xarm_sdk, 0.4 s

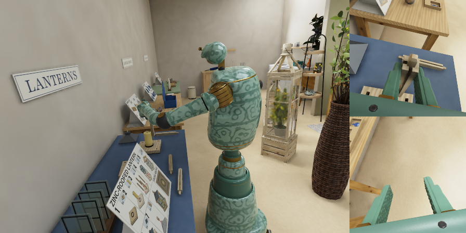R 81 -711 303, 42 -49 -77, -77 -64 -1, 52. L 592 -77 237, 20 -79 -58, -97 -24 -1, 21. Base. Camera 14 1182 689, 28 -90 -33, -96 -26 -10
right.set_servo_cartesian([80.7, -711.2, 303.2, -179.1, -40.0, -50.9])
right.set_gripper_position(402)
left.set_servo_cartesian([591.8, -77.0, 237.5, -179.4, -54.6, -76.3])
left.set_gripper_position(162)
base.move(0.0, 0.0, 0.0)

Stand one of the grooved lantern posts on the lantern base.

right.set_servo_cartesian([80.6, -711.2, 303.3, -179.1, -40.1, -50.9])
left.set_servo_cartesian([557.5, -78.2, 223.0, -179.4, -54.6, -76.4])
left.set_gripper_position(88)
